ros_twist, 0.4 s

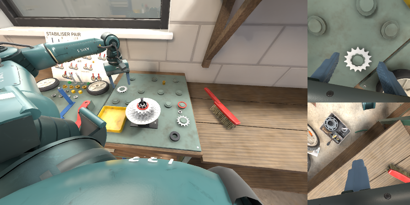R 361 -268 194, 0 0 -100, 0 100 0, 0. L 397 459 59, -1 0 -100, -83 55 1, 74. Base. Head 33 45. Camera 97 45 391, 59 39 -71, 55 -84 0

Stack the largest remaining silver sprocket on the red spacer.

right_twist: {linear: {x: 0.000, y: 0.000, z: 0.000}, angular: {x: 0.00, y: 0.00, z: 0.00}}
right_gripper: {position: 0.000}
left_twist: {linear: {x: 0.008, y: 0.020, z: -0.026}, angular: {x: 0.00, y: 0.00, z: 0.00}}
left_gripper: {position: 0.074}
cmd_vel: {linear: {x: 0.000, y: 0.000}, angular: {z: 0.000}}
head: {pan: 0.00, tilt: 0.00}
